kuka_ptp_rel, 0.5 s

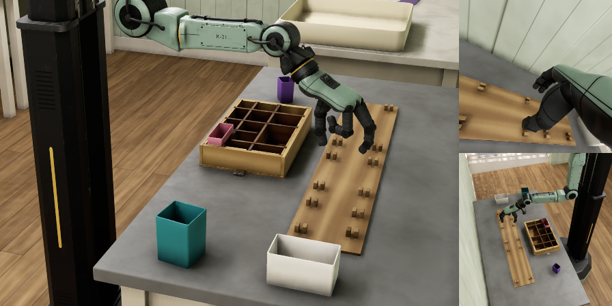R joints 12 -7 100 -7 -49 13, 560 -99 109, 14 -2 -99, 92 -37 14, 81, tips 19 6 149, 31 106 150, 8 106 150, -14 49 80. Torso joints 835. Base. Camera 598 -1556 748, -18 89 -42, 98 21 2

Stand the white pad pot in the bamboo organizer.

PTP_REL {A1 9.64, A2 2.49, A3 -6.72, A4 -14.46, A5 10.92, A6 23.74}
GRIP(93.4)
SET_thumb({thumb_x 0.0, thumb_y -1.6, thumb_z 0.0})
SET_index({index_x 0.0, index_y 1.8, index_z 0.0})
SET_middle({middle_x 0.0, middle_y 2.4, middle_z 0.1})
